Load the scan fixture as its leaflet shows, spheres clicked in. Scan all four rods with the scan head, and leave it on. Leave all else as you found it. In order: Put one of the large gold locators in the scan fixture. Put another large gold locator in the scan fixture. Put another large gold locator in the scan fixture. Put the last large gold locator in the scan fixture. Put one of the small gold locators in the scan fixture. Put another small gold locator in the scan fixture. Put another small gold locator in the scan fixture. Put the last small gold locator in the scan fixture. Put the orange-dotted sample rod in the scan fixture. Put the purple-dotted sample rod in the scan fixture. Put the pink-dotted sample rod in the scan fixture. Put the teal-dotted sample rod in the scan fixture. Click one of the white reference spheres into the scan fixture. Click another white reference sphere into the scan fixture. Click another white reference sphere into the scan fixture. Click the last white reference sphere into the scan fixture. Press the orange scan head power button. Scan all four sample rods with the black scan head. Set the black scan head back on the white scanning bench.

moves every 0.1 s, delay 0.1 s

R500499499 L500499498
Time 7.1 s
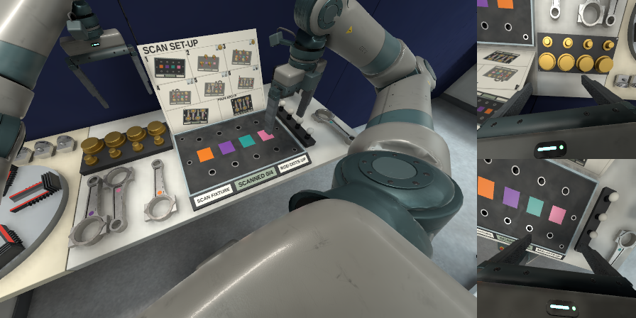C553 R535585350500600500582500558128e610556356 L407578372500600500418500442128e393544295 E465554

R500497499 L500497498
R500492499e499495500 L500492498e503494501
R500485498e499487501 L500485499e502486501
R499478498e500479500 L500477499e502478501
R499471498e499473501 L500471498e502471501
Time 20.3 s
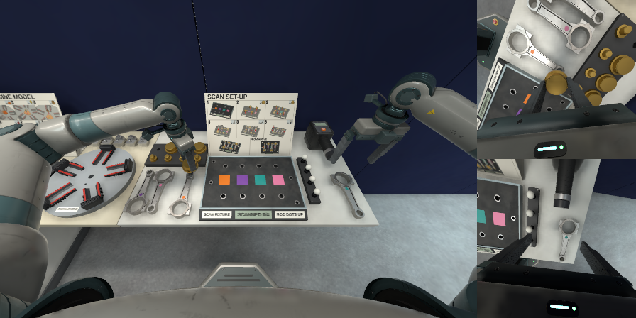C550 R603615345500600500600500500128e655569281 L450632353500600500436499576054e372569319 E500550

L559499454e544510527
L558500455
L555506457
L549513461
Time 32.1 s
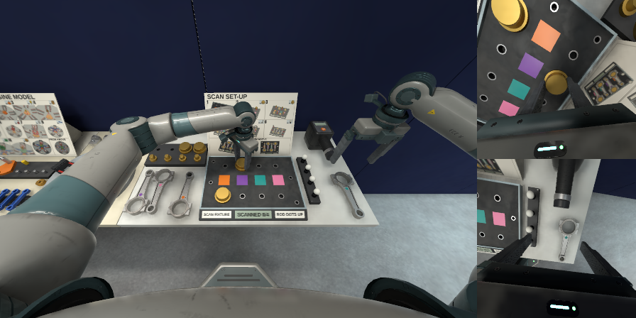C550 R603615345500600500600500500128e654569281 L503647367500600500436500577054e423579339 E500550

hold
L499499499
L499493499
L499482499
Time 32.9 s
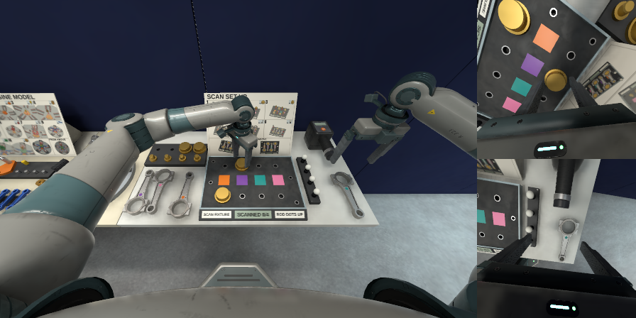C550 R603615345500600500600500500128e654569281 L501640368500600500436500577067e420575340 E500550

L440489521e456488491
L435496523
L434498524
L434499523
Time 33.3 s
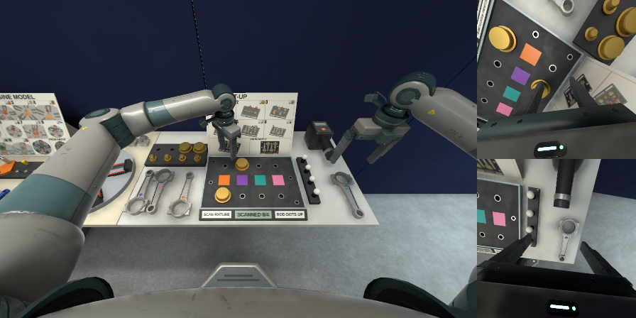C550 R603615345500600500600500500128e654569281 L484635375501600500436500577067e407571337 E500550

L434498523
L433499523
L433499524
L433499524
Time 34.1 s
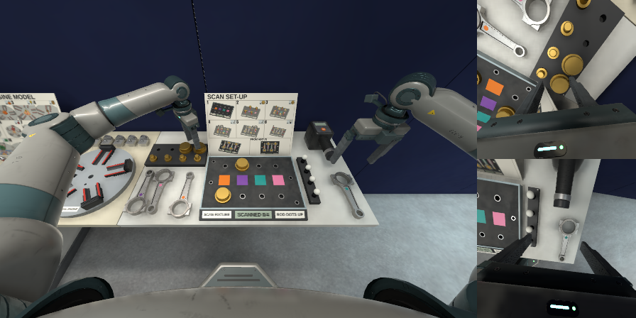C550 R603615345500600500600500500128e655569281 L442635390501600499436501577067e384568328 E500550

L472511509
L485509504
L494505501501500501500
hold
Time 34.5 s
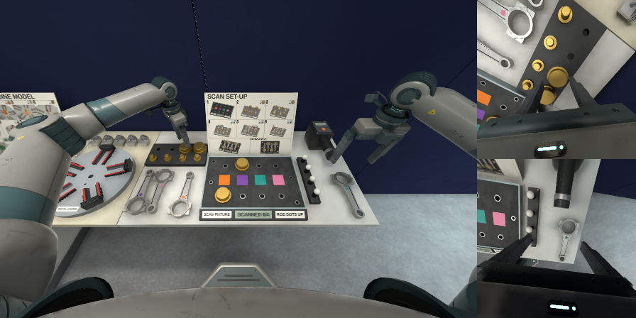C550 R603614345500600500600500500128e655569281 L431638394501600499436501577067e381568325 E500550

L499500499
hold
hold
L499506499
L499512499
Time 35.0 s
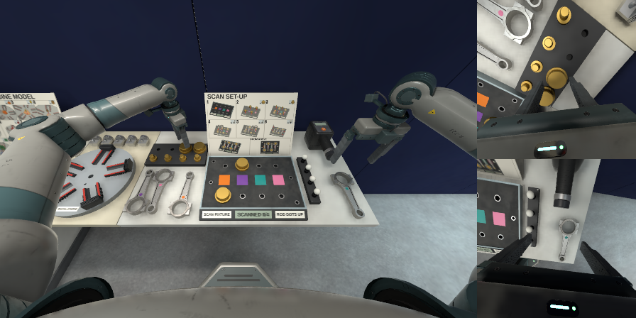C550 R603614345500600500600500500128e655569281 L431639394500600500436500577067e380569325 E500550

L499518499
L499519499
L499517499
L500513499
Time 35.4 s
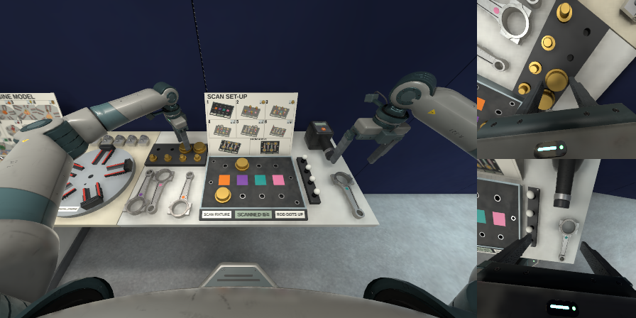C550 R603614345500600500600500500128e655569281 L431643394500600500436500577067e381571325 E500550

L500508499
hold
hold
L499499499500500500460
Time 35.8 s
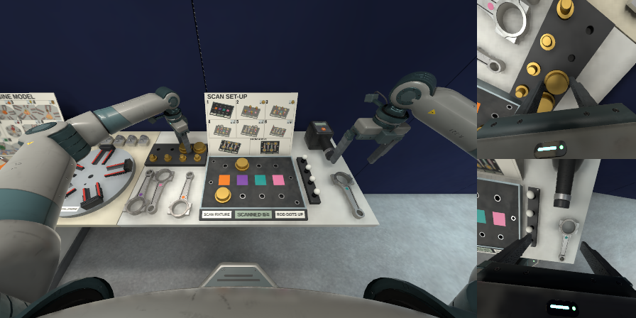C550 R603614345500600500600500500128e655569281 L431647394500600500436500577067e381573325 E500550

L499499499500500500460
L499499499500500500460
L499499499500500500490
L499497499500500500490
L499487499500500500490
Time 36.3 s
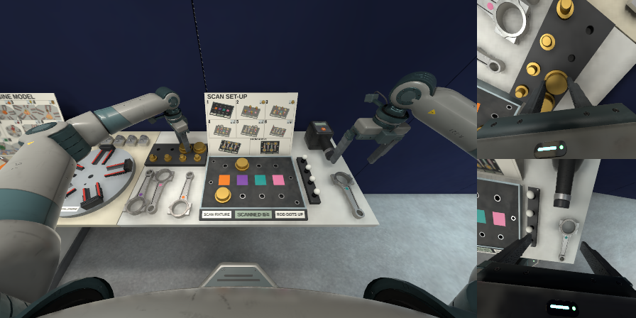C550 R603614345500600500600500500128e655569281 L431647394500600500436500577054e381573325 E500550

L501474498
L509459493
L519453485e499479503
L535462473e503483505
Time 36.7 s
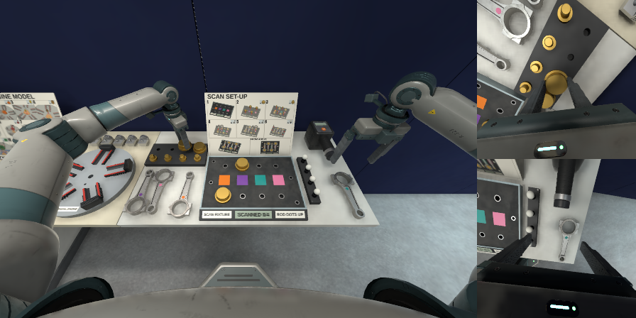C550 R603614345500600500600500500128e655568281 L431641394500600500436500577054e381570325 E500550

L547476464
L556490458
L560496456
L561498454
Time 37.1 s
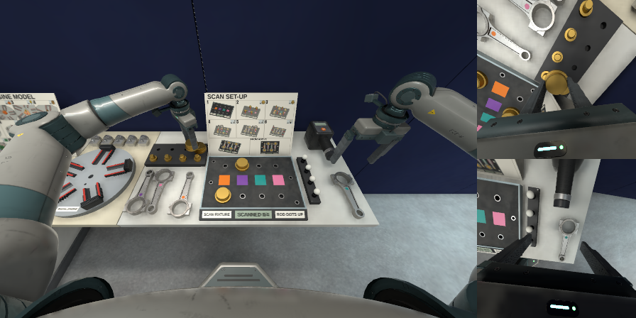C550 R603615345500600500600500500128e655569281 L447632383499600501436499577054e382566326 E500550

L561499454
L561498454
L561499454e534506516
L561499454e536506516
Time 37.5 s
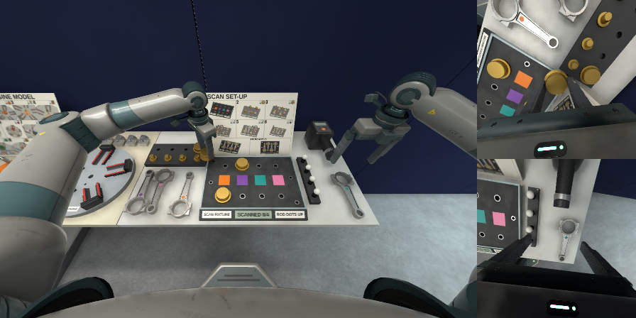C550 R603615345500600500600500500128e655569281 L466632369500600501436499577054e389569330 E500550

L561499454e542505517
L561498455
L561498455
L560499455
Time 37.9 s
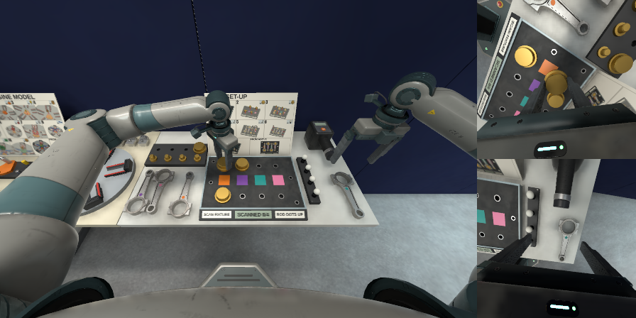C550 R603615345500600500600500500128e655569281 L486632355500600500436499577054e402571336 E500550

L560499454
L560499454
L560499454
L557505457
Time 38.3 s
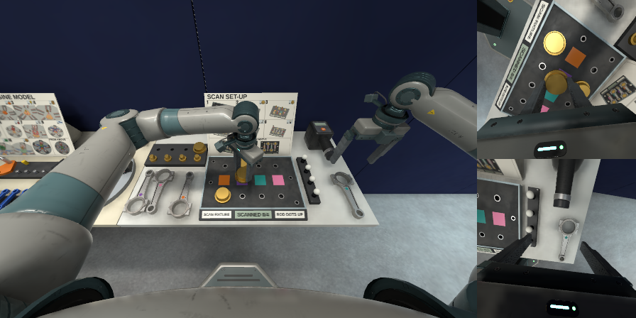C550 R603615345500600500600500500128e654569281 L503632342500600500436500577054e419573340 E500550

L551512461
L536520472
L521524483
L508520492
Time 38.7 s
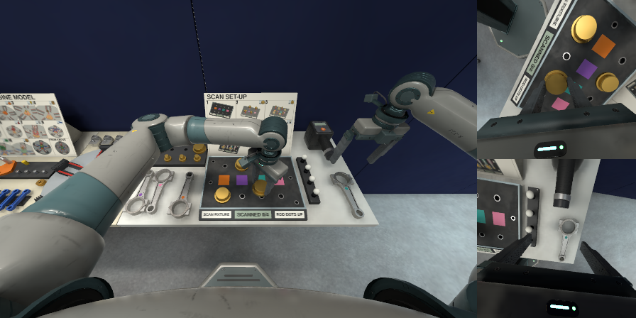C550 R603615345500600500600500500128e654569282 L521636329499600500436500577054e437577341 E500550

hold
L500504498
hold
hold
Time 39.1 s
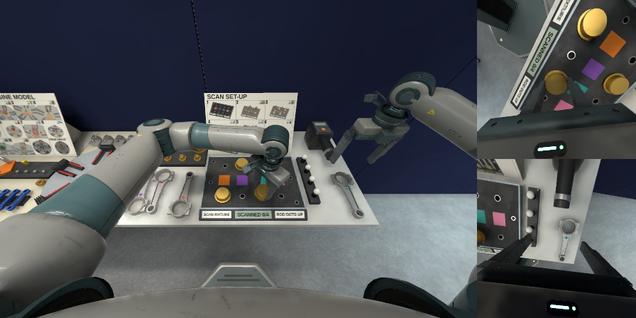C550 R603615345500600500600500500128e654569282 L523641328500600500436500577054e439581340 E500550

hold
hold
L499504499
L499509499
L499513499
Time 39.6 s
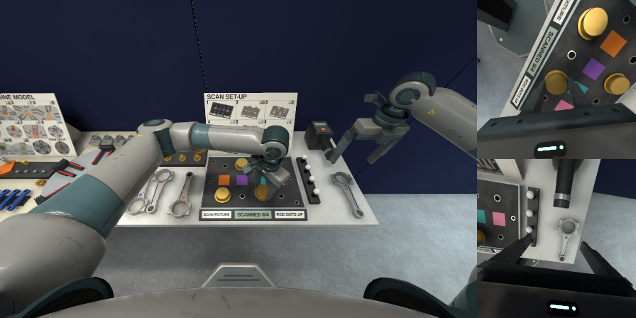C550 R603615345500600500600500500128e654569281 L523642328500600500436500577054e439581340 E500550

L499513499
L499511499
L499509499
L499506499
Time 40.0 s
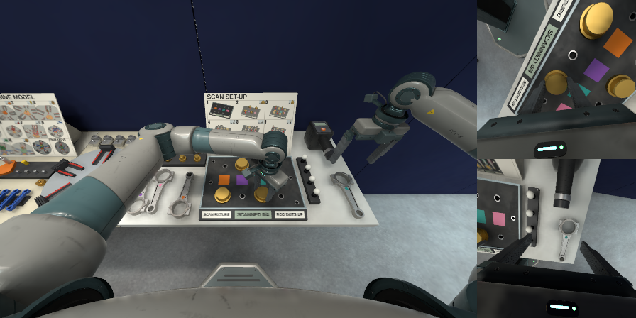C550 R603615345500600500600500500128e654569281 L523645328500600500436500577054e439584339 E500550

hold
hold
hold
L500499499500500500514
L500499499500500500513
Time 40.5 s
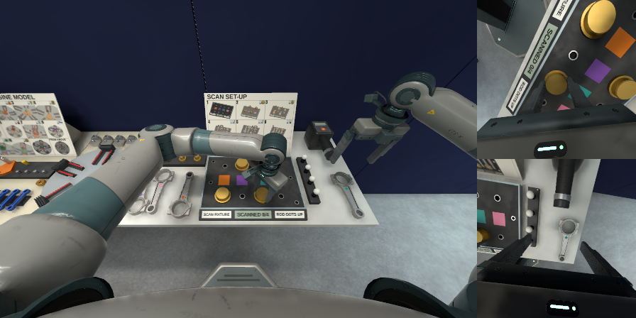C550 R603615345500600500600500500128e654569282 L523647328500600500436500577054e439585339 E500550

hold
L499499499
L499493499
L499483499
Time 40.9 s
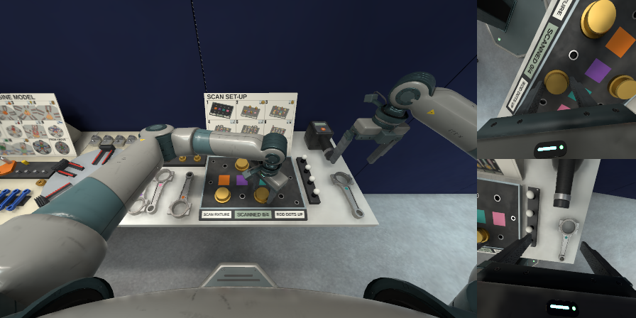C550 R603615345500600500600500500128e654569282 L523647328500600500436500577067e439585339 E500550

L493472504
L484465513e484475507
L471468524
L459477535
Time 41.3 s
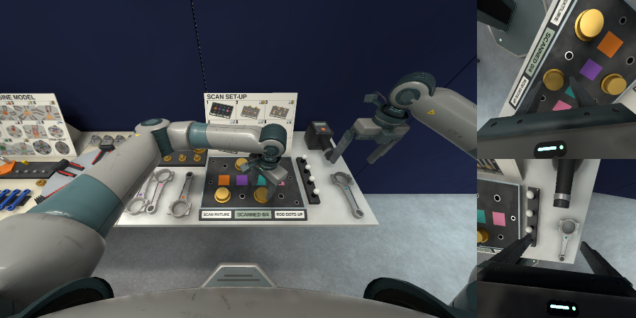C550 R603615345500600500600500500128e654569282 L520639331500600500436500577067e437581340 E500550

L452489540
L448495544
L447498545
L447499546
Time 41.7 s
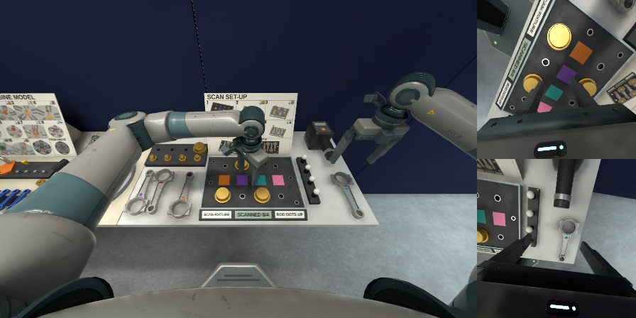C550 R603615345500600500600500500128e654569281 L506635343500600500436500577067e423575340 E500550

L447499546
L447499546
L447499546
L447499545501500500500
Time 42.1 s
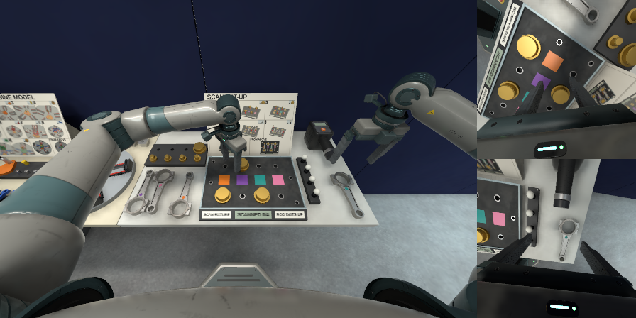C550 R603615345500600500600500500128e654569281 L489635358500600499436500577067e409573337 E500550

L446499545
L446499545
L446499546e477492492
L447499546e482491494
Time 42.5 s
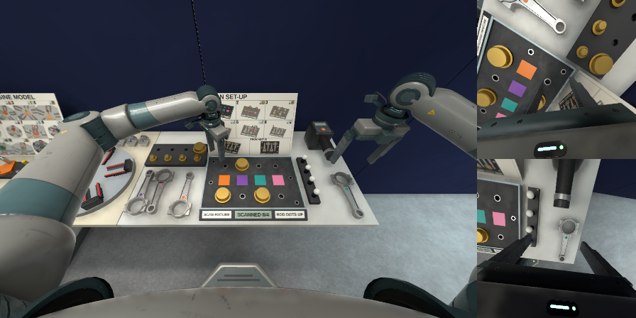C550 R603615345500600500600500500128e655569281 L472635373500600500436500577067e398571334 E500550

L448499545e485491495
L449500544
L456504538
L465509529
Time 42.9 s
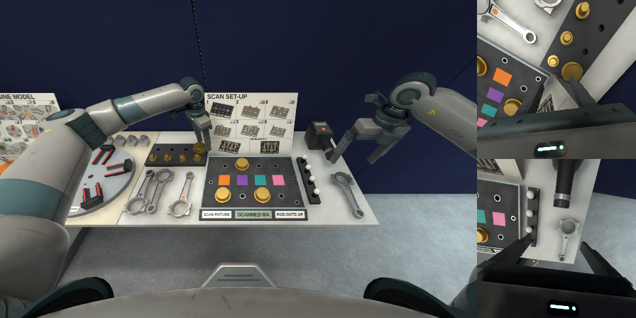C550 R603615345500600500600500500128e655569281 L456635388500600499436501577067e392568332 E500550

L477512518
L488509509
L495505503
hold
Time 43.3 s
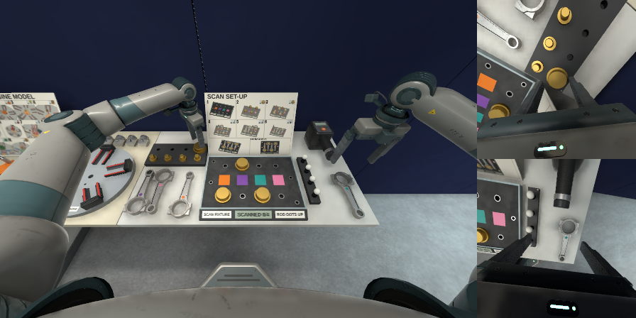C550 R603614345500600500600500500128e655569281 L449638394500600500436500577067e391569331 E500550

hold
hold
L499505499
L499512499
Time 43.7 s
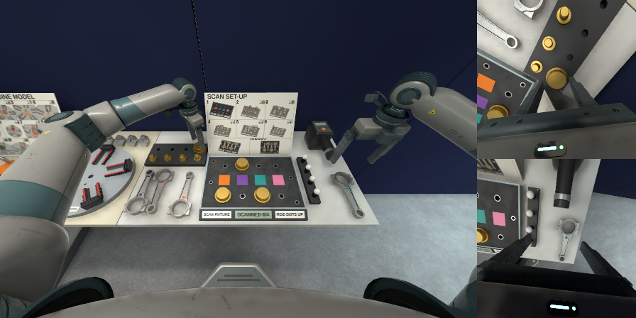C550 R603614345500600500600500500128e655568281 L449639394500600500436500577067e391569331 E500550

L499517499
L499519499
L499517499
L499514499
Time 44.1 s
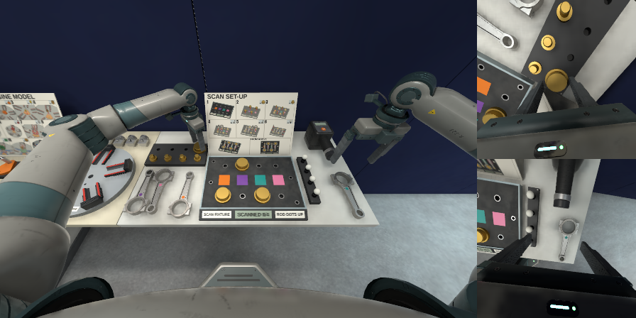C550 R603614345500600500600500500128e655569281 L449644394500600500436500577067e391572331 E500550

hold
L499504499
hold
L499500499500500500460
